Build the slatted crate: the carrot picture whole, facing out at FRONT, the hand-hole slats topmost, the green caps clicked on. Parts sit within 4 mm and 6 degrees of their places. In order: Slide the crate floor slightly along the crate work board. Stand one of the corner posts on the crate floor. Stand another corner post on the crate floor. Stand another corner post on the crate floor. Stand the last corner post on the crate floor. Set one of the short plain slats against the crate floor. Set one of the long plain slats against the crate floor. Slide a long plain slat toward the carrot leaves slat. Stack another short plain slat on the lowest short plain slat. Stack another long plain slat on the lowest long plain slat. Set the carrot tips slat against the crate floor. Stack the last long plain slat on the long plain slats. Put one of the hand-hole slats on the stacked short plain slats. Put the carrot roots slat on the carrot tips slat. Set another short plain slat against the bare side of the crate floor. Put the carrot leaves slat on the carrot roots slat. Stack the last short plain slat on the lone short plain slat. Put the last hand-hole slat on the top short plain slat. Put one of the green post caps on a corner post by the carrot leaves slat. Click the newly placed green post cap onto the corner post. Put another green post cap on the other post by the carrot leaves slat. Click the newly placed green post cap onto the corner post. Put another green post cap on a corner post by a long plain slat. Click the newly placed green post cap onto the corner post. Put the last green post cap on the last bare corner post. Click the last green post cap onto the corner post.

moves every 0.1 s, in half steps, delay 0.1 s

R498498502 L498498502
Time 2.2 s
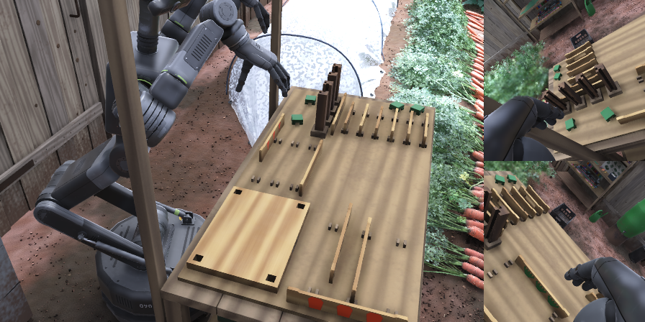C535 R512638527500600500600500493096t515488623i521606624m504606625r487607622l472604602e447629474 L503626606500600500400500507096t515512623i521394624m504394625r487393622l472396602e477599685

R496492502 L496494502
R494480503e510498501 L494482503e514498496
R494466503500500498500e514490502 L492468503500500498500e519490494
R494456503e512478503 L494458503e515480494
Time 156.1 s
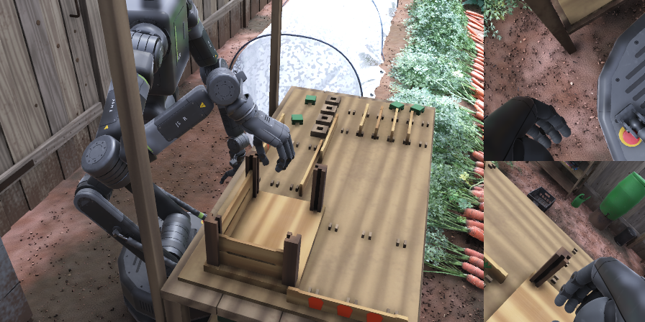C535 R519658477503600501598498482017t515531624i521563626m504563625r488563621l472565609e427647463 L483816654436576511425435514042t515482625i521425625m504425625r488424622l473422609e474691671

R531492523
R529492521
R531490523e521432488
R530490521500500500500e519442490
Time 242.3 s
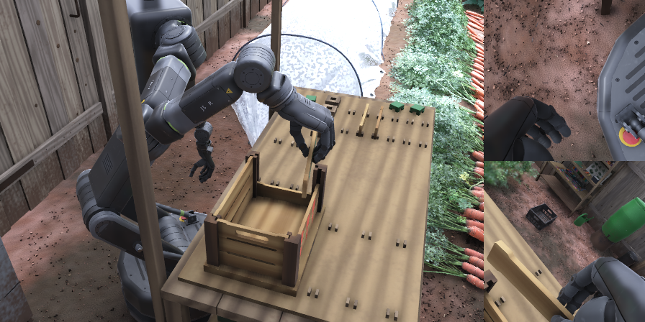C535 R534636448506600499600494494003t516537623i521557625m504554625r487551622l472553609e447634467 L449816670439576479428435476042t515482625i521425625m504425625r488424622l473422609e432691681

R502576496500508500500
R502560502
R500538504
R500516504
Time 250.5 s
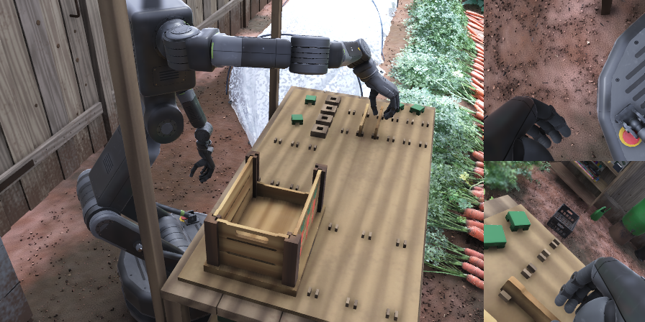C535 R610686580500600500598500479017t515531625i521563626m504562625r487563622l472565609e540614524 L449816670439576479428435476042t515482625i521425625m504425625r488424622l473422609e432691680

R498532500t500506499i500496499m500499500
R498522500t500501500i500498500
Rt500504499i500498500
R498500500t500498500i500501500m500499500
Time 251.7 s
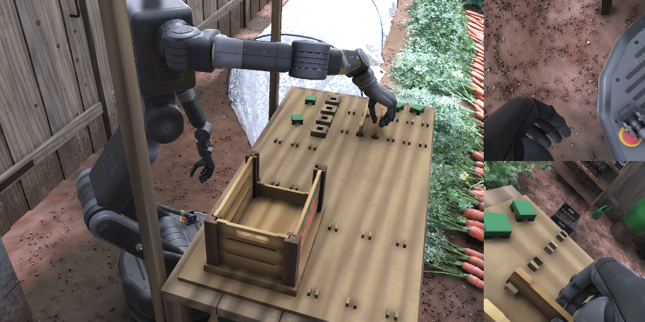C535 R610693580500600500598500479007t515533624i521557625m504553626r487552622l472556609e541618525 L449816670439576479428435476042t515482625i521425625m504425625r488424622l473422609e432691680

Rt501513496i500494498m500500499
Rt501516495i500493497m500499498
Rt501513496m500497498r501497499
hold
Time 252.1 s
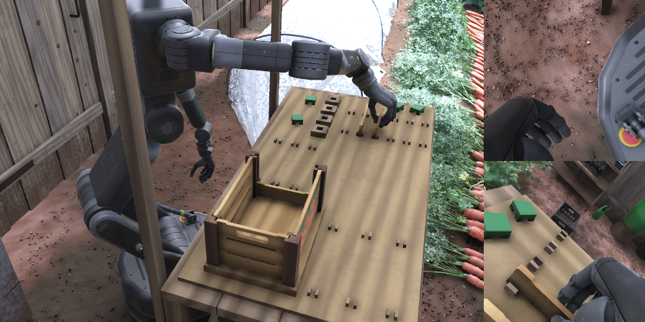C535 R610693580500600500598500479003t516537623i521556625m504555625r487552622l472553609e541618525 L449816670439576479428435476042t515482625i521425625m504425625r488424622l473422609e432691680

Rt501511497
hold
hold
R498482500
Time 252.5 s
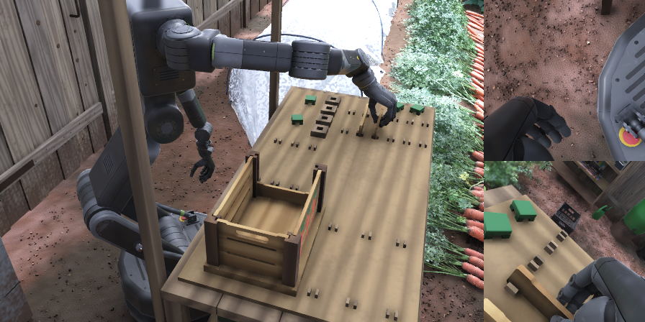C535 R610693580500600500598500479004t516537624i521556625m504554624r488551622l472553609e541618525 L449816670439576479428435476042t515482625i521425625m504425625r488424622l473422609e432691680

R498464500
R498448498e497472490
R493442495500496500500e494468483
R482448482500490500500e488472463
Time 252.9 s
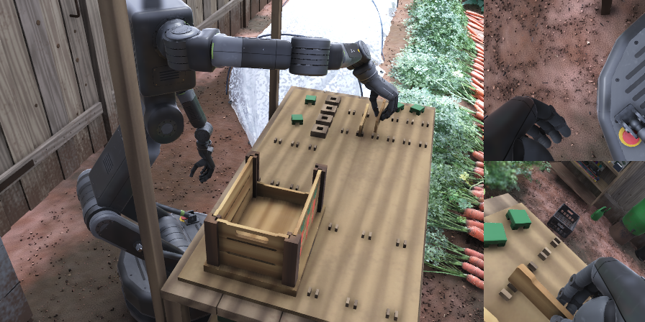C535 R610685580500600500598500480003t516537624i521557625m504554624r488551622l472553609e540614524 L449816670439576479428435476042t515482625i521425625m504425625r488424622l473422609e432691681

R468462465500484500500
R452470445500476498500
R438474430500468498500
R428472417500462500500
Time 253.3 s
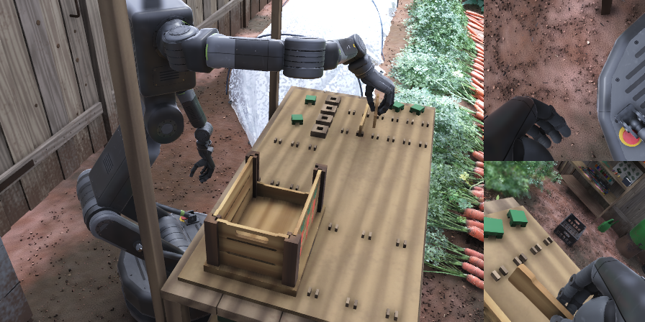C535 R602677571501600500600499494003t516537624i521557625m504554624r488551622l472553609e535610511 L449816670439576479428435476042t515482625i521425625m504425625r488424622l473422609e432691681

R424468414500460500500t499512496m501498500
R422468414500460500500
R420468410500458500500
R422470412500458500500
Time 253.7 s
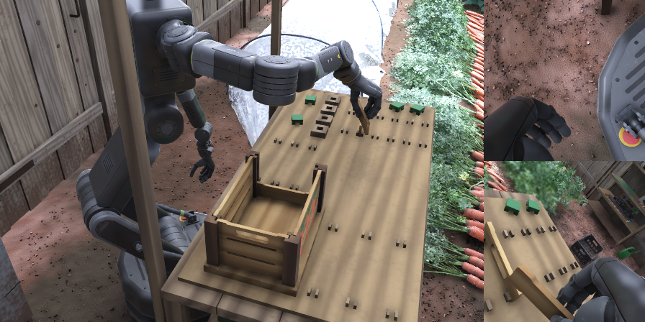C535 R585671552502600500597498524003t516537624i521557625m504554625r488551622l472553609e517612486 L449816670439576479428435476042t515482625i521425625m504425625r488424622l473422609e432691681

R424470414500458500500
R424470414500458500500
R424468412500458500500e385554459
R426470412500458500500
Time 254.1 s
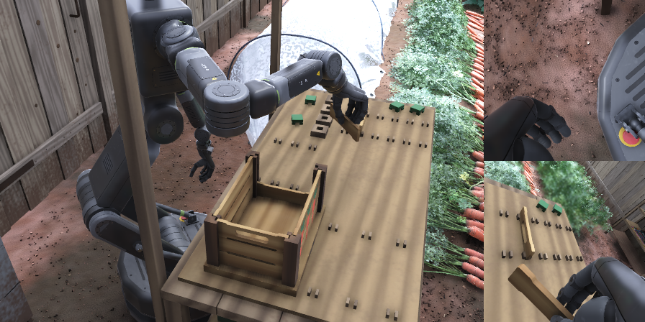C535 R568665533503600501585497553003t516537624i521557625m505554625r488551622l472553609e491620470 L449816670439576479428435476042t515482625i521425625m504425625r488424622l473422609e432691681

R424470414500458502500
R424470412500458502500e419544493
R426468412500458502500e436538499
R425468410500456502500e448530502
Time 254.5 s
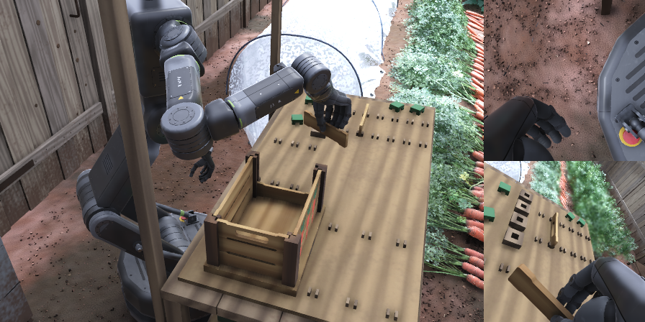C535 R551659514504600502564496576003t516537624i521557625m505554625r488551622l472553609e470631466 L449816670439576479428435476042t515482625i521425625m504425625r488424622l473422609e432691681

R426470412500458502500e458520503
R428470415500460502500e470514503
R431470419500460502500
R442474430500466502500e479482496
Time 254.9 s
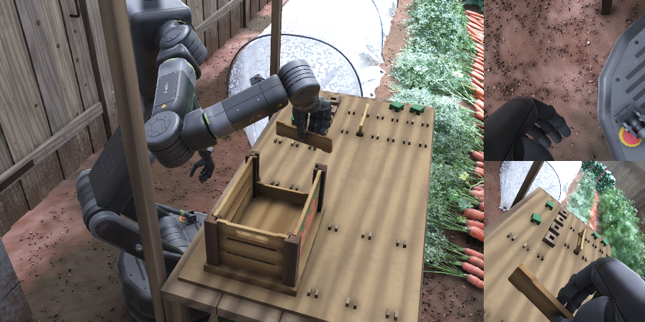C535 R535653495504600504538495592003t516537624i521557625m505554625r488551622l472553609e459637467 L449816670439576479428435476042t515482625i521425625m504425625r488424622l473422609e432691681

R453480443500472502500e475464493
R468494461500480502500e479466494
R481510478498488502500e481470496
R491522491498494502500e482476498
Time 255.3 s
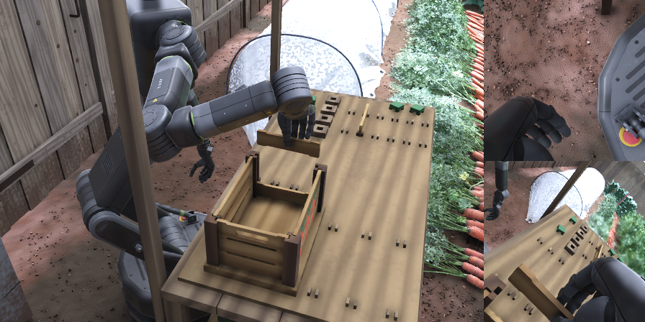C535 R525650484503600505520494598003t516537624i521557625m505554625r488551622l472553609e454632466 L449816670439576479428435476042t515482625i521425625m504425625r488424622l473422609e432691681

R498526498e486488500
R502516502
hold
hold
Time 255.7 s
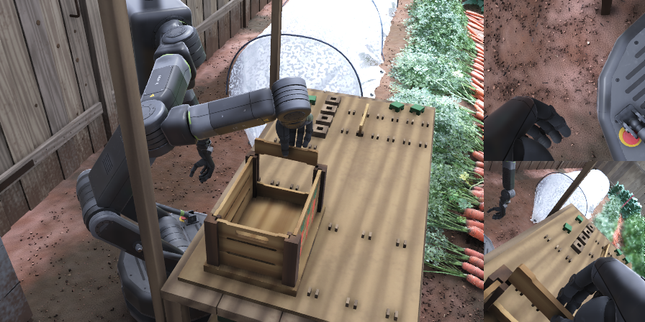C535 R525655482502600505519495598003t516537624i521557625m505554625r488551622l472553609e451629466 L449816670439576479428435476042t515482625i521425625m504425625r488424622l473422609e433691681

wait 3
R503498506
hold
R502498504
hold
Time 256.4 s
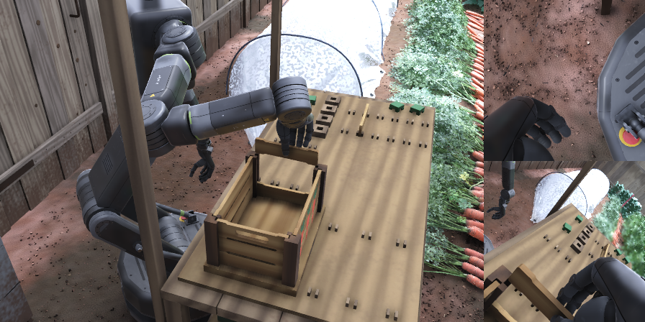C535 R525655483502600504519495598003t516537624i521557625m505554625r488551622l472553609e451629466 L449816670439576479428435476042t515482625i521425625m504425625r488424622l473422609e432691681

hold
R502500504494496501500
R503502506490494503500
R503506506
R500510504
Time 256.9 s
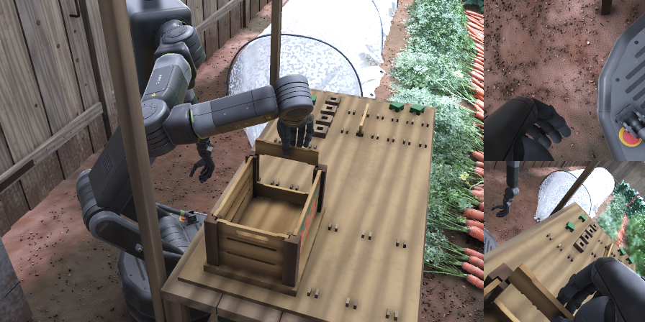C535 R525655483501600501517499599003t516537624i521557625m505554625r488551622l472553609e452629465 L449816670439576479428435476042t515482625i521425625m504425625r488424622l473422609e432691681

R500512502
R500512502
hold
hold
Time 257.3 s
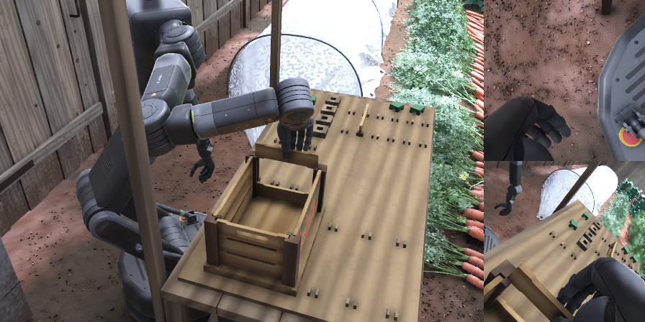C535 R525658483501600500516499599003t516537624i521557625m505554625r488551622l472553609e452629465 L449816670439576479428435476042t515482625i521425625m504425625r488424622l473422609e432691681

R502498504
hold
R500500504
R500512502
R500526502
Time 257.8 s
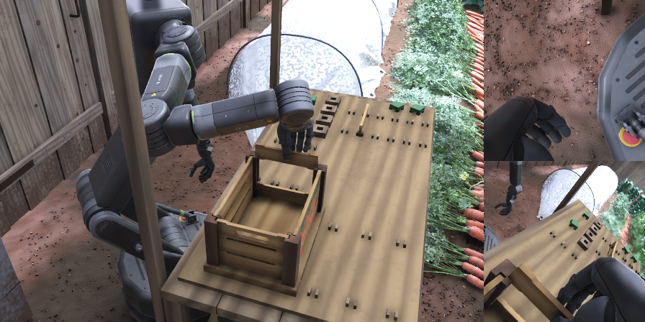C535 R525659483501600500516499599003t516537624i521557625m505554625r488551622l472553609e452629465 L449816670439576479428435476042t515482625i521425625m504425625r488424622l473422609e432691681

R500542502498500500500
R500552504
R502556504
R502554504e494514503
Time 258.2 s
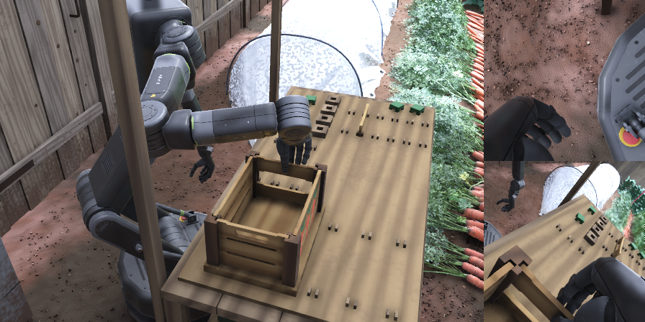C535 R525669483500600500516500599003t516537624i521557625m505554625r488551622l472553609e450630466 L449816670439576479428435476042t515482625i521425625m504425625r488424622l473422609e432691681

R500542502500500498500t499511496r500497498e494518505
R500526502t499508497i499494498r500498499e496510502
R500510502t500503499i500498499m500499499r500499500
Rt500499500i500501500m500501500r500501500l500501500
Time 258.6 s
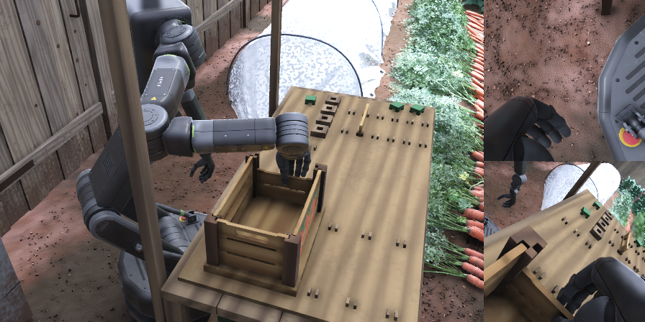C535 R525678483501600500516500599004t516537624i521557625m505554625r488550622l472553609e449632466 L449816670439576479428435476042t515482625i521425625m504425625r488424622l473422609e433691680

Rt500499500i500502500m500502500r500502500l500502500
Rt500498500i500502500m500502500r500503500l500503500
Rt500498500i500502500m500503500r500503500l500503500
Rt500497500i500503500m500504500r500504500l500503500
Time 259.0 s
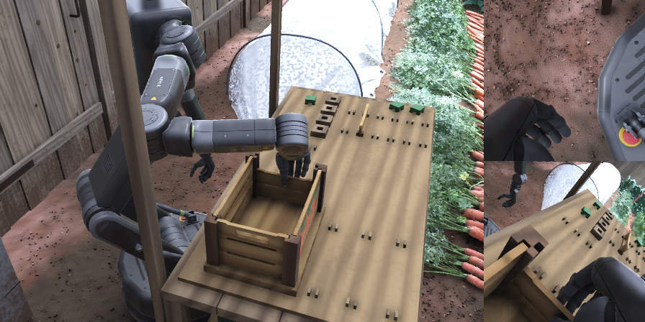C535 R525678483501600500516500599008t516534624i521559625m505556625r488553622l472555609e449632466 L449816670439576479428435476042t515482625i521425625m504425625r488424622l473422609e433691681

Ri500502500m500505500r500506500l500506500
Rt499499500m500504500r500509500l500508500
Rt499499500i500501500r500507500
hold
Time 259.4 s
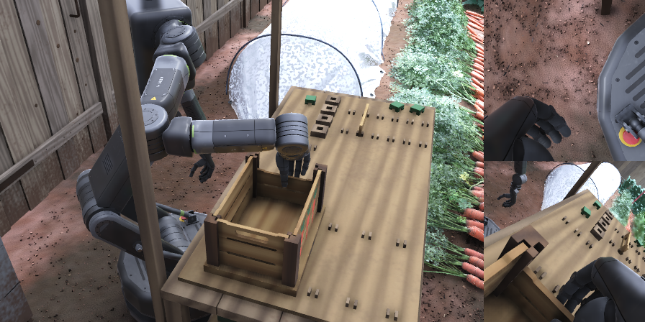C535 R525678483501600500516500599014t516532624i521561625m504561625r488561622l472563609e449632466 L449816670439576479428435476042t515482625i521425625m504425625r488424622l473422609e433691681

Rr500501500
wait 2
R502482504
R502462504
R502446504
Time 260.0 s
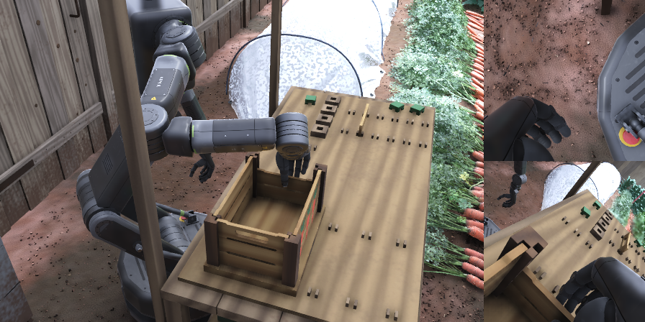C535 R525676483501600500516500599015t515532624i521562625m504562625r488563622l472565609e449632466 L449816670439576479428435476042t515482625i521425625m504425625r488424622l473422609e432691681

R505442509500502500500i500501500m500501500l500501500
R515456523500508500500
R527480539500516502500
R543500560500526502500e516502498
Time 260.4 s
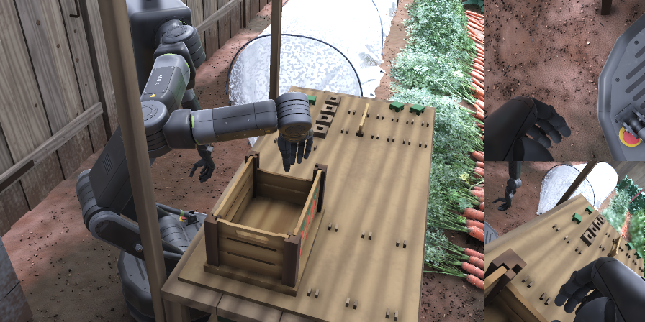C535 R527666485502600500519500598016t515532624i521563625m504562625r488563622l472565609e451630466 L449816670439576479428435476042t515482625i521425625m504425625r488424622l473422609e433691681

R555510576500534500500e520500498
R567514593500542500500e530496497
R572518603500546500500e546490497
R574518606500548498500
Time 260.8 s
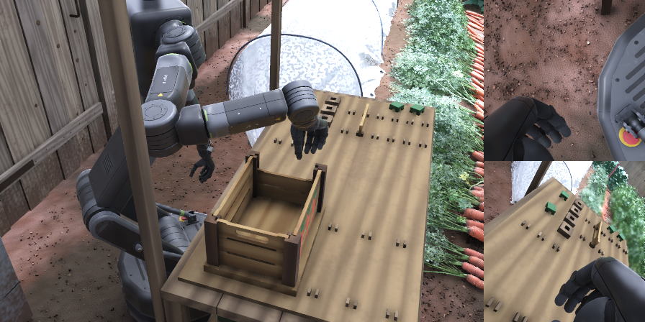C535 R538668500500600499542501591016t515531624i521563625m504563625r488563622l472565609e456629465 L449816670439576479428435476042t515482625i521425625m504425625r488424622l473422609e432691681

R574518606500548498500
R574518606500548498500
R574518606500546498500
R577518610502548498500
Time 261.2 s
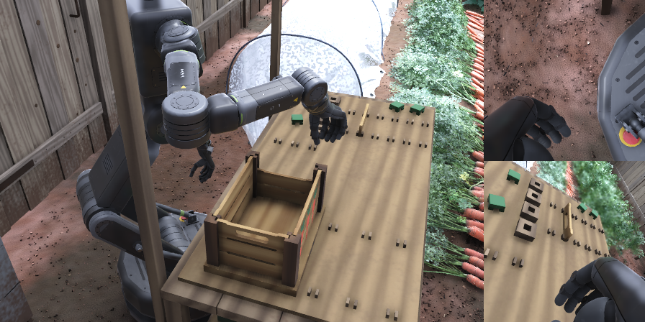C535 R554672522500600499571501570016t515531624i521563625m504563625r488563622l472565609e472623465 L449816670439576479428435476042t515482625i521425625m504425625r488424622l473422609e432691681

R574518606502548498500
R574518606500548498500
R576518606500548498500
R577518608500548498500e635482596
